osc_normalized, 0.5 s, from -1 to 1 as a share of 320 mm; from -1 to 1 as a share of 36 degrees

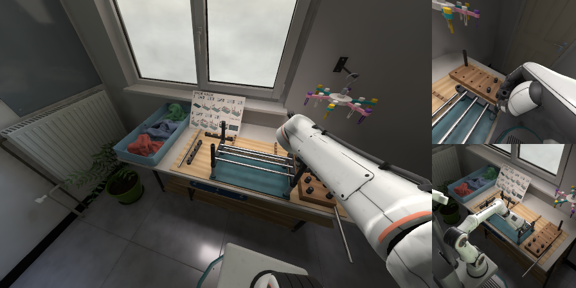R 484 -59 261, 33 3 -95, 13 -99 2, 12, tips 21 49 176, 34 81 178, 9 83 178, -14 61 80, -31 59 72. Base. Camera 20 181 731, 70 21 -68, 29 -96 0

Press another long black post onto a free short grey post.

[-0.001, -0.001, -0.007, 0.000, 0.000, 0.000, 1.00, 0.000, 0.000, 0.000, 0.000, 0.000, 0.000, 0.000, 0.000, 0.000, 0.000, 0.000, 0.000, 0.000, 0.000, 0.000, 0.000, 0.000, 0.000]
